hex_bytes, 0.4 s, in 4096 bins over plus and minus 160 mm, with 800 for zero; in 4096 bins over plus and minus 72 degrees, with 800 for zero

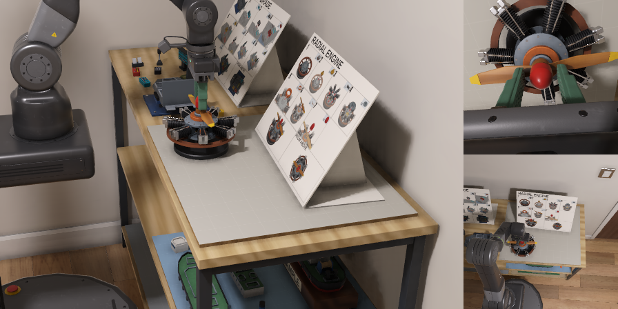R -66 697 1702, 0 100 0, -21 0 98, 41. Base. Camera 836, 1 44 90, 100 -1 0

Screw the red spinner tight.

7ED7FC80D800800800CFC800800800
